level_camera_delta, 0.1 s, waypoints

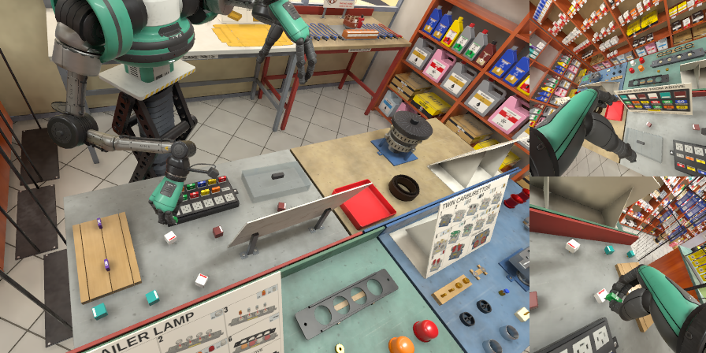R -142 765 469, -1 100 -1, -32 -1 -95, 4, tips 15 35 124, 24 54 125, 6 53 126, -10 41 57, -22 41 52. L 101 317 631, 0 100 0, -87 0 49, 96, tips 15 12 123, 21 -106 124, 4 -106 125, -13 -107 122, -28 -104 102. Base. Camera 871, 14 74 66, 98 -19 0

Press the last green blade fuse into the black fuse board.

R544500554501470500496t502516494i498493497m500491496r500501499l500500500 L501500500500500500500 B500500501
